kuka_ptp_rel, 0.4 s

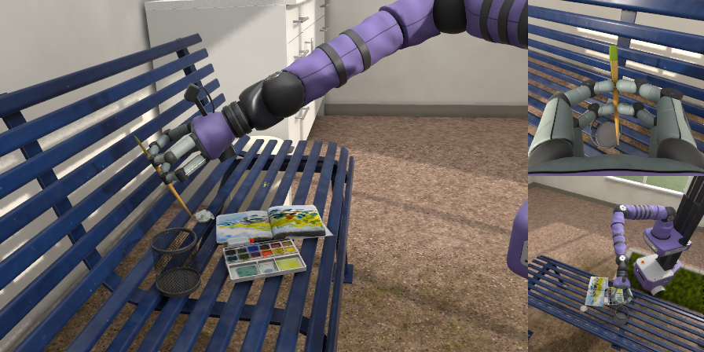R joints 13 81 66 93 16 -9 -7, 622 451 231, 36 84 -42, 93 -37 5, 2, tips 18 -10 130, 18 8 131, -18 9 131, -18 -9 131. Torso joints 319. Camera -95 672 510, 78 -48 -39, -54 -84 -5

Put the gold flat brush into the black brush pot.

PTP_REL {A1 -1.92, A2 4.18, A3 3.20, A4 0.31, A5 -1.23, A6 -6.03, A7 1.04}
GRIP(0.0)
